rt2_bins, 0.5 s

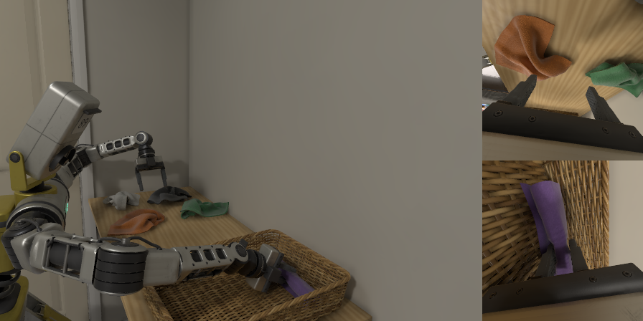R 668 -356 35, 88 8 -47, 47 5 88, 25. L 417 297 134, 10 -45 -89, 99 12 5, 90. Base. Camera 181 -1028 532, 43 88 -21, 90 -43 4

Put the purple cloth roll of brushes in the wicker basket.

0 131 128 134 128 128 128 131 125 138 130 137 125 115 70 128 128 128
